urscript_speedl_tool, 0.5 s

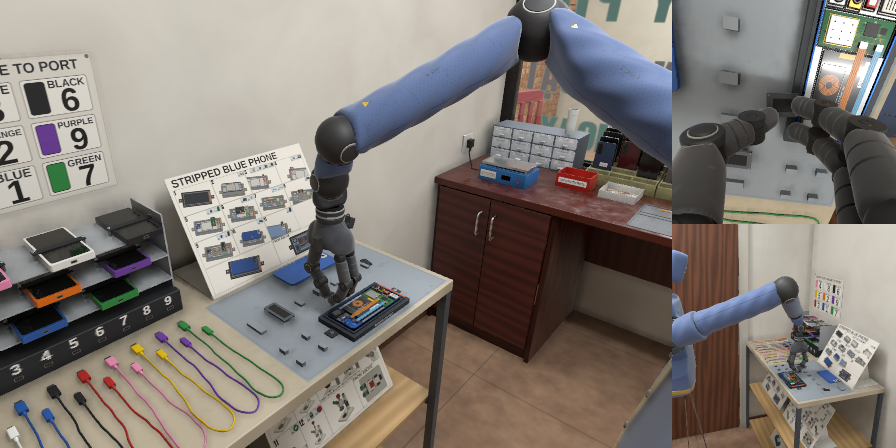R -14 585 894, 0 100 1, 79 0 -61, 11, tips 0 -17 176, 15 17 178, -15 15 177. Base. Camera 636, 0 42 91, 100 1 0

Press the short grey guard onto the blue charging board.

speedl(in_tool([-0.061, 0.128, 0.001, 0.00, 0.00, 0.21]), a=5)
rq_move(243)
set_thumb([0.000, 0.000, 0.000])
set_index([0.000, 0.000, 0.000])
set_middle([0.000, 0.000, 0.000])
set_base([0.000, 0.000, 0.000])
